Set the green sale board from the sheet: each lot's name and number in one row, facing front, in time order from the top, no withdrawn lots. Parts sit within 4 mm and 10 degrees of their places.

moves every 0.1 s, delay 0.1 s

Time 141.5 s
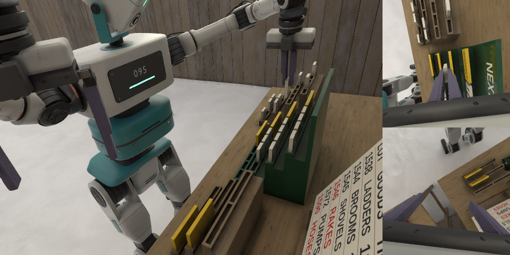C531 R443554323500600500594500533128e376520334 L562588442506599510585500448009e545540509

L466512459e503492470
L466512459
L466512459
L466513459
L466512460
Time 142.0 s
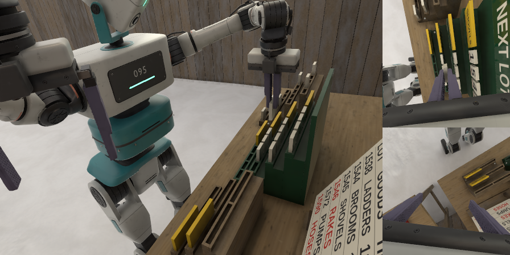C531 R443554323500600500594500533128e376520334 L545595422506599510585500448009e547537489

L466514460e495499459
L469519462e494501461
L476530471e496509470
L485539482
L494541492
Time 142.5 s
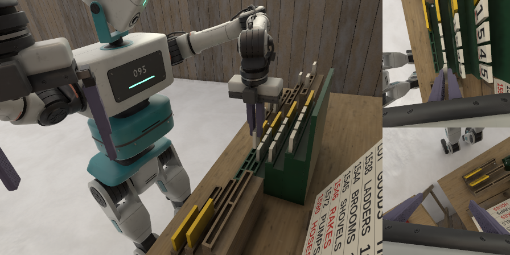C531 R443555323500600500594500533128e376520334 L531611404505599510585500448009e545541471

L499536498
L500527500
L500517500
L500507500
hold
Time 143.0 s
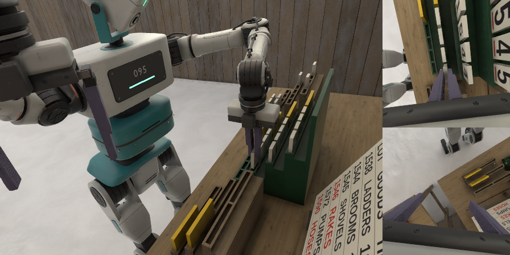C531 R443554323500600500594500533128e376520334 L530621404505599509585500448009e546547470

hold
L500500500
L500502500
L500503500
L500504500
L500505500
L500506501
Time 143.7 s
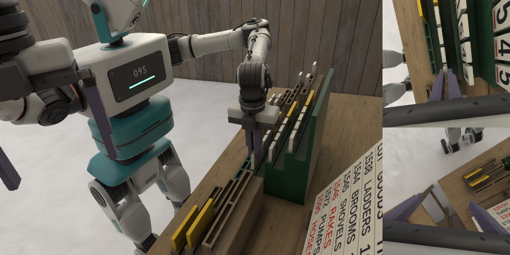C531 R443554323500600500594500533128e376520334 L531623404505599509585500448009e546548470

L500506501
L500505500
L500505500
L500505500
hold
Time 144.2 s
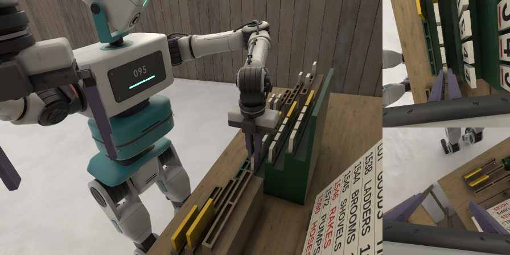C531 R443554323500600500594500533128e376520334 L530626404505599509585500448009e546550470

hold
L500500500500500500515
hold
hold
hold
hold
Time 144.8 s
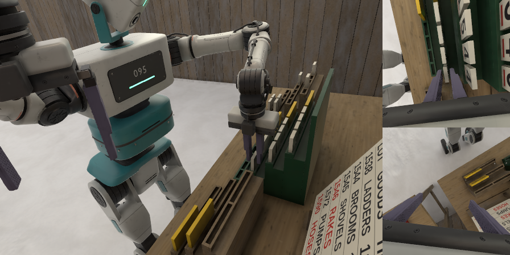C531 R443554323500600500594500533128e376520334 L530626404505599509585500448024e546550470

L500495500e499494499
L501488500
L502479503
L503472509
L507476522
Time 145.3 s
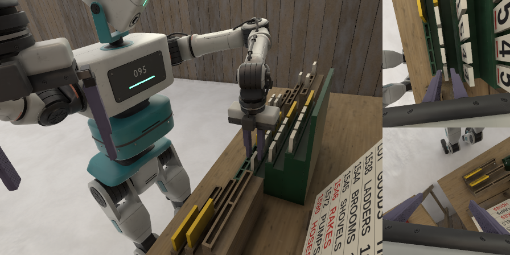C531 R443554323500600500594500533128e376520334 L531618405505599509585500448024e546545472

L512488537
L516499546e507499548
L517506550e504501551
L516508550
L516508550
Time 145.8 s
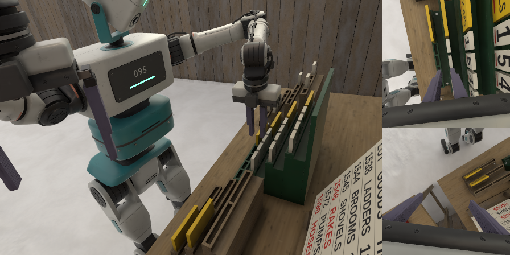C531 R443555323500600500594500533128e376520334 L538616427505599509585500448024e548546498

L517508550
L517509550
L517509550
L516508550
L517508550
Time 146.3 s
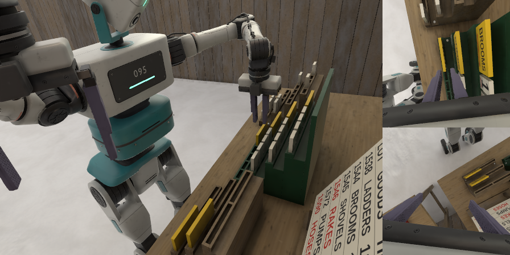C531 R443554323500600500594500533128e376520334 L548621457505600508585500448024e541552527

L517508550
L517508550
L517508549
L516511548
L516514547
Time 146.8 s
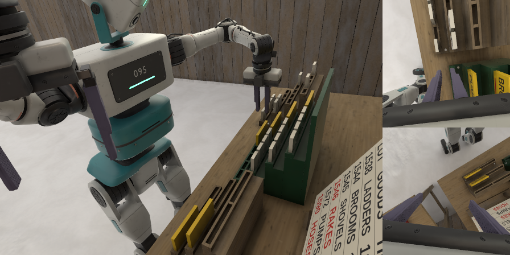C531 R443554323500600500594500533128e376520334 L557626484505600509585500448024e525558548

L513520538
L508527524
L504525512
L502518504
L500510500
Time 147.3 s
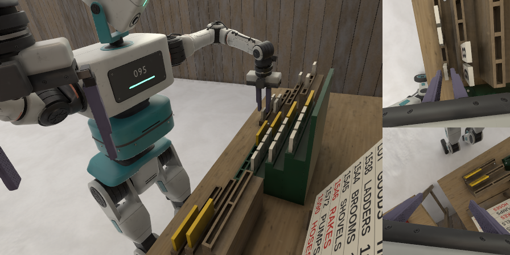C531 R443554323500600500594500533128e376520334 L561638497505599509585501448024e518559554

hold
hold
L500500500500500500476
L500500500
hold
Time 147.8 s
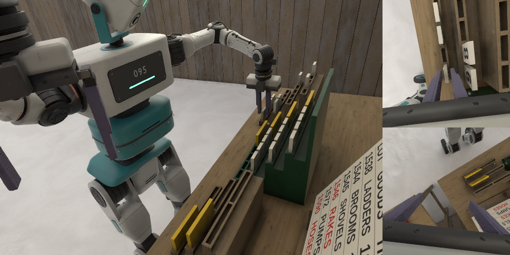C531 R443554323500600500594500533128e376520334 L561639497505599509585500448014e519559554

hold
hold
L500495500
L500487500
L500474499
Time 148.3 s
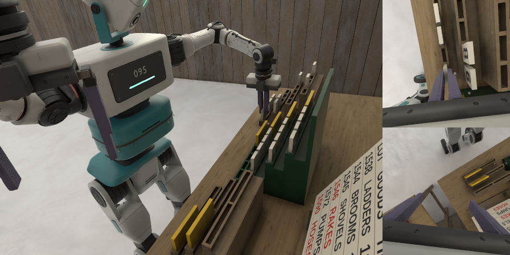C531 R443554323500600500594500533128e376520334 L560635497505599509585500448009e518559554

L500462499e497502501
L496459491e504501496
L491463479
L486474466
L482486455
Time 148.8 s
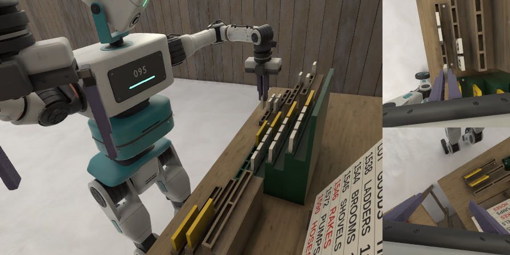C531 R443554323500600500594500533128e376520334 L556617485506599509585500448009e523558550

L480493450
L479496449e530486463
L479496450e528484459
L479495450e525483457
L480498450
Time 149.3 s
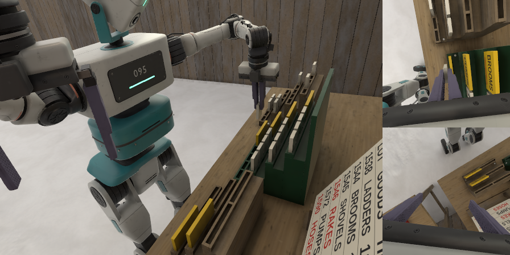C531 R443555323500600500594500533128e376520334 L545614458506599510585500448009e540550529

L480501451
L483513461
L489526473
L495535486
L499538496
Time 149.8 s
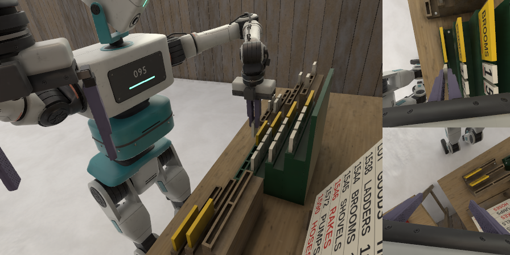C531 R443554323500600500594500533128e376520334 L539624442505599510585501448009e547550509

L500531500
L500521500
L500511500
hold
hold
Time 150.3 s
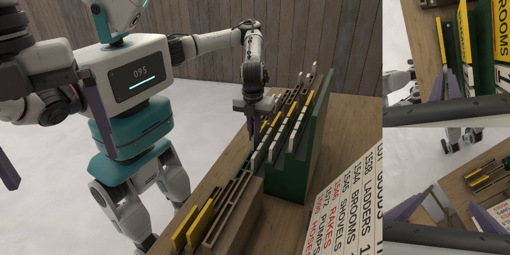C531 R443554323500600500594500533128e376520334 L539634442505599509585500448009e548555509

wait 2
L500500500
L500502500
L500504500
L500505500
L500505500
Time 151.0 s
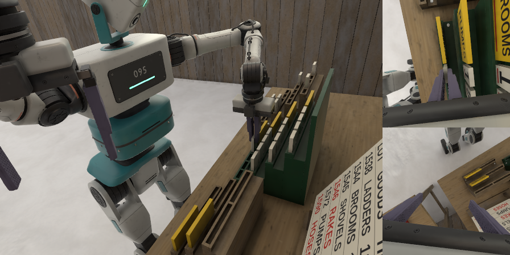C531 R443554323500600500594500533128e376520334 L539635442505599509585500448009e548555509

L501505500
L501505500e500499499
L500505500e500498498
L500505500
L500505500
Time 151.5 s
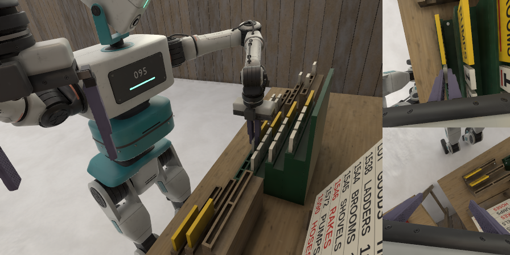C531 R443554323500600500594500533128e377521334 L539639442505599509585500448009e548555508

hold
hold
L500500500500500500515
hold
hold
hold
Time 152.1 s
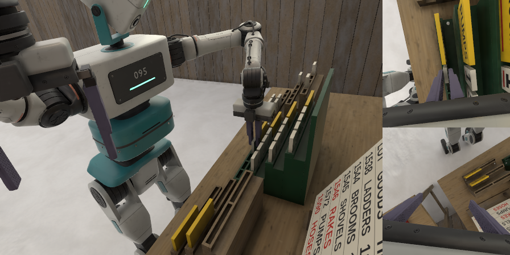C531 R443554323500600500594500533128e377521334 L539639442505599509585500448024e548556508

hold
L500494500
L500486500
L503475504
L508467510
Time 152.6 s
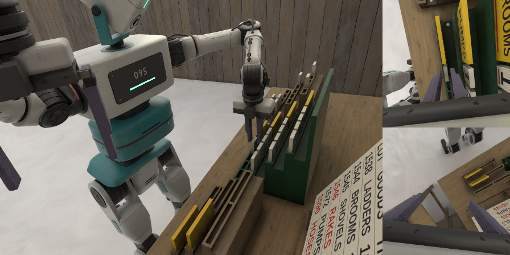C531 R443555323500600500594500533128e377521334 L539633442505599509585500448024e547554510

L518468520
L527475531
L532482538
L534486540
L535488540
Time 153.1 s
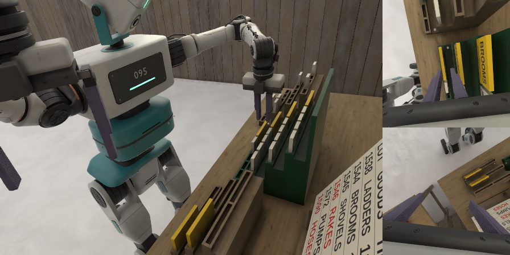C531 R443554323500600500594500533128e377521334 L555619461505600509585500448024e540553528

L535488540
L535487540
L535487540
L534488540
L534488540
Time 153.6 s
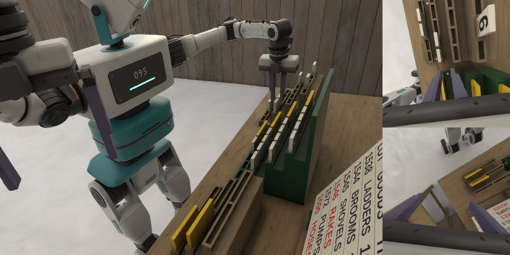C531 R443554323500600500594500533128e377521334 L572613481505600509585501448024e532556541

L535488540
L535488540
L534488540
L535488540
L535488539e501495497
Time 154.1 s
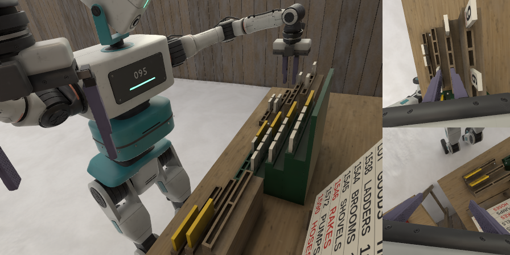C531 R443554323500600500594500533128e377521334 L591606504504600509585501448024e530556543

L535488539e504492493
L534493537
L531500534
L522513524
L513524513
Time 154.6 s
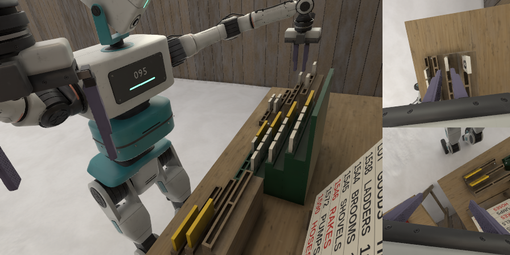C531 R443554323500600500594500533128e377521334 L606605523504600508585501448024e533553539

L506525505
L502519501
L500510499500500499500
hold
hold
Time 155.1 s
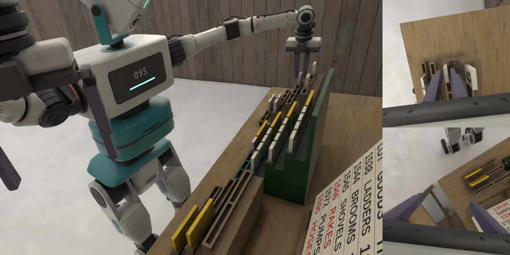C531 R443554323500600500594500533128e377521334 L608614524505599509585500448024e533555540

hold
L500500500500500500476
hold
hold
hold
hold
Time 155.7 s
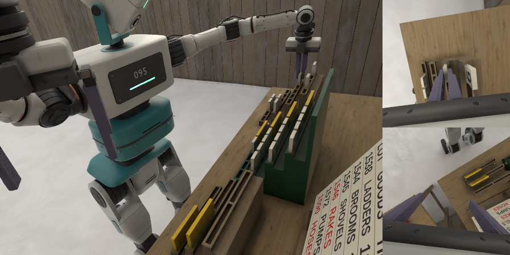C531 R443554323500600500594500533128e377521334 L608614524505599509585500448009e533555540

hold
L500497500
L501490500
L501479499
L499466499
L496461496
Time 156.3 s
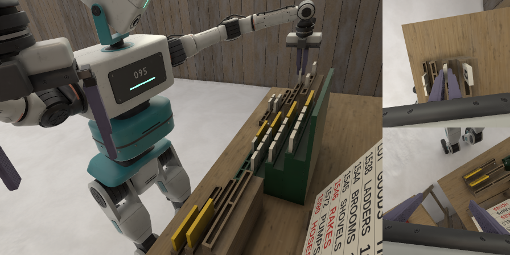C531 R443554323500600500594500533128e377521334 L608602524505599509585500448009e534553539

L489466488
L481478477
L472493467
L466504460
L464509458
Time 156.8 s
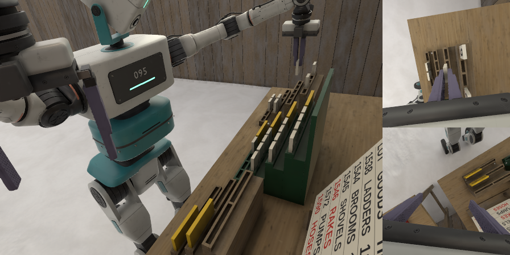C531 R443554323500600500594500533128e377521334 L594596508506599510585500448009e532553541

L464510457
L464510457e499498500
L464510457e502497497
L464510457e504496494
L464511457
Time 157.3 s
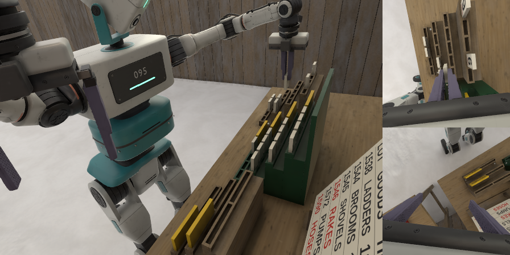C531 R443555323500600500594500533128e377521334 L577601487506599510585500448009e532553540

L464510457
L464510457
L464510457
L464510457
L464510457e514489471
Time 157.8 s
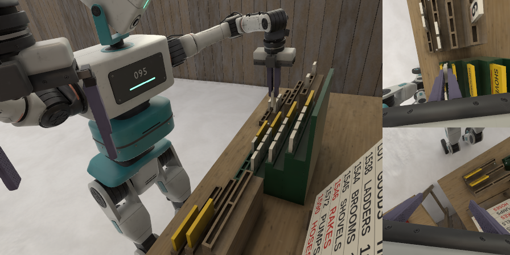C531 R443554323500600500594500533128e377521334 L558606463506599510585500448009e539550530

L464510457
L465509458
L465510458
L465512458
L468518463
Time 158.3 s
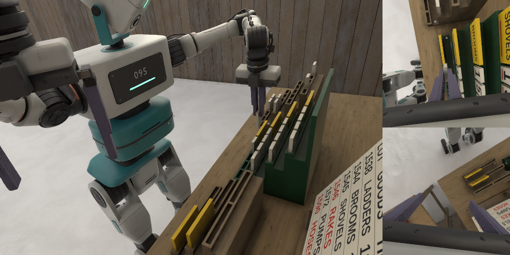C531 R443554323500600500594500533128e377521334 L539611440506599510585500448009e547546508

L477528472e505503466
L486537482
L494541492
L499537498
L500526501
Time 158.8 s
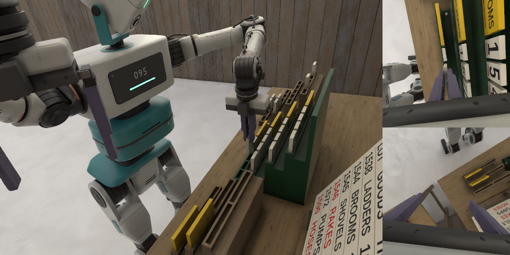C531 R443554323500600500594500533128e377521334 L532632431505599509585501448009e549551496

L500514501
L500506500
hold
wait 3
L501499500
hold
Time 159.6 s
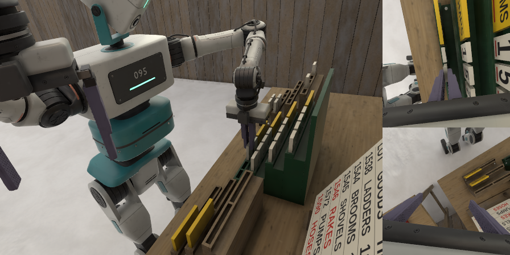C531 R443554323500600500594500533128e377521334 L532634431505599509585500448009e549553496

hold
hold
L500503500
L500505500
L500506500
L500505500
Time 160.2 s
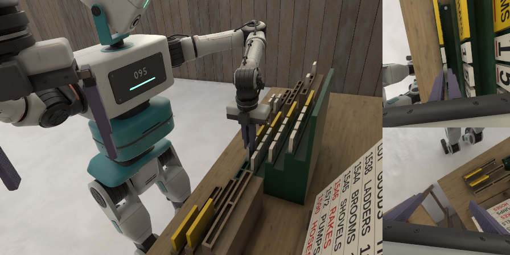C531 R443554323500600500594500533128e377521334 L532636431505599509585500448009e549554496

L500506500
L500506500
L500504500
hold
hold
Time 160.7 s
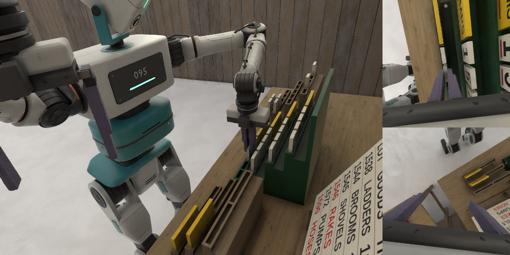C531 R443554323500600500594500533128e377521334 L532638431505599509585500448009e549555496

L500500500501500500515
hold
hold
hold
hold
hold
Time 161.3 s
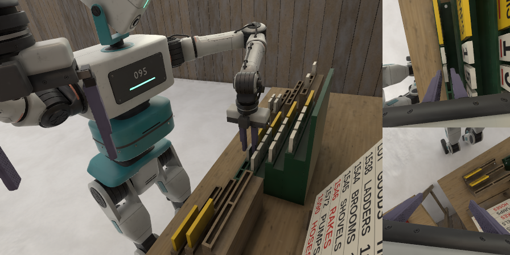C531 R443554323500600500594500533128e377521334 L532638431505599510585501448024e549555495

L500498500
L500492501
L503485506
L509481518e498489524
L515482530
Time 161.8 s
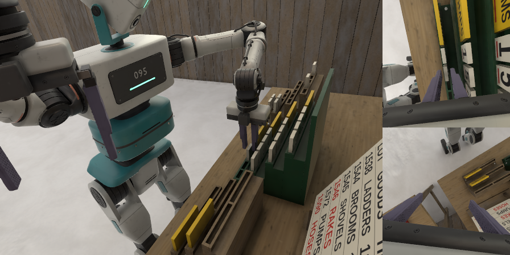C531 R443554323500600500594500533128e377520334 L533633433505599510585501448024e549552500

L520489539
L522496545500500500500
L523500547
L524501547
L524501547
